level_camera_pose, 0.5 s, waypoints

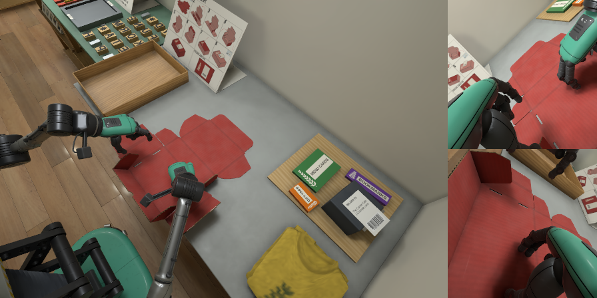R -117 717 298, 0 100 1, -37 -1 93, 60, tips 15 8 124, 24 84 125, 7 84 125, -10 41 65, -21 39 59. L -250 622 392, 12 99 5, -86 13 -50, 48, tips 15 -4 123, 15 -90 124, 6 -44 74, -10 -40 66, -21 -39 60. Base. Camera 734, 4 85 52, 100 -4 0
R471679324500600501463499593060t500500500i500500500m500500500r500500500l500500500 L437656348512599505414513450048t500500500i500500500m500500500r500500500l500500500 B500500500

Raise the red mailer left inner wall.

R471683324499600501463499593058t500502500i500499500r500500499 L420662359533594499406533491047l500499500
